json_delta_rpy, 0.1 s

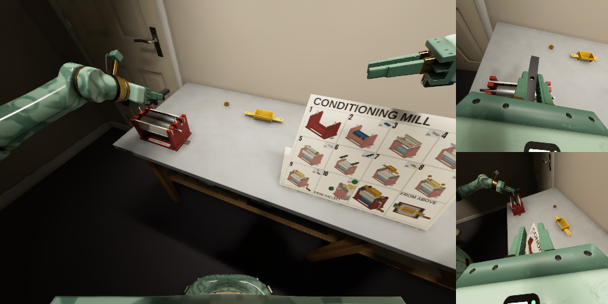R 528 -319 348, 46 80 -38, 87 -50 0, 24. L 690 261 193, 73 -38 -57, -47 -89 0, 17. Base. Head 0 50. Camera 178 0 485, 64 0 -77, 0 -100 0

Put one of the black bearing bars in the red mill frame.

{"left": {"position": {"x": 2.1, "y": 13.4, "z": -8.2}, "rotation": {"roll": 0.2, "pitch": 0.1, "yaw": 1.7}, "grip": 0.00}}
